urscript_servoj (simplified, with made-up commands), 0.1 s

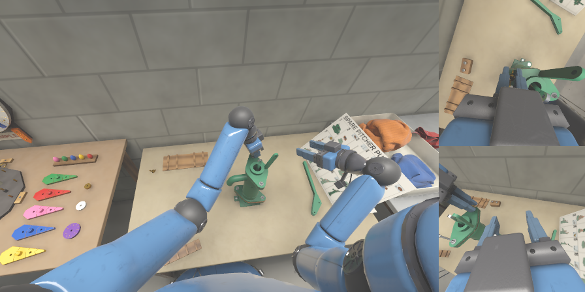R joints 48 7 130 57 -101 -41, 474 -376 341, 79 36 -50, 42 -91 0, 60. L joints -39 38 88 13 -108 -29, 514 -200 289, 10 -36 -93, -96 -27 1, 15. Torso joints 655. Base. Camera 105 -9 856, 63 -7 -78, -11 -99 0
right: servoj([0.8323, 0.1288, 2.2683, 1.0009, -1.7620, -0.7236])
right: rq_move(93)
left: servoj([-0.6803, 0.6689, 1.5360, 0.2335, -1.8818, -0.5062])
left: rq_move(214)
set_torso([0.655])
set_base([0.000, 0.000, 0.0000])

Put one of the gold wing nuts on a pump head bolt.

right: servoj([0.8306, 0.1294, 2.2679, 0.9994, -1.7615, -0.7230])
right: rq_move(95)
left: servoj([-0.6780, 0.6683, 1.5327, 0.2340, -1.8791, -0.5108])
left: rq_move(227)
set_base([0.000, 0.000, 0.0005])
